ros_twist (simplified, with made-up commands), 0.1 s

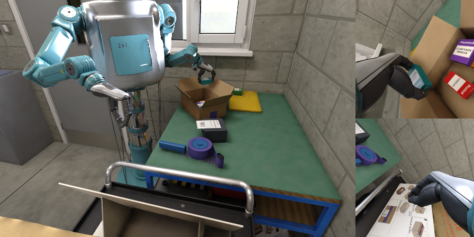R 584 -182 1091, 34 -3 -94, 66 71 22, 0, tips 15 41 124, 22 51 125, 5 50 125. L 154 440 1000, -26 11 -96, -25 -97 -4, 66, tips 16 -7 124, 21 -88 125, 4 -88 125. Base. Camera 1150 -269 1409, -78 39 -49, 46 89 -3

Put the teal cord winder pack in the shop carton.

right_twist: {linear: {x: 0.000, y: 0.000, z: 0.000}, angular: {x: 0.00, y: 0.00, z: 0.00}}
right_gripper: {position: 0.000}
right_thumb: {thumb_x: 0.000, thumb_y: 0.000, thumb_z: 0.000}
right_index: {index_x: 0.000, index_y: 0.000, index_z: 0.000}
right_middle: {middle_x: 0.000, middle_y: 0.000, middle_z: 0.000}
left_twist: {linear: {x: -0.080, y: -0.098, z: -0.113}, angular: {x: -0.12, y: -0.06, z: 0.48}}
left_gripper: {position: 0.052}
left_thumb: {thumb_x: 0.000, thumb_y: 0.000, thumb_z: 0.000}
left_index: {index_x: 0.000, index_y: 0.000, index_z: 0.000}
left_middle: {middle_x: 0.000, middle_y: 0.000, middle_z: 0.000}
cmd_vel: {linear: {x: 0.000, y: 0.000}, angular: {z: 0.00}}
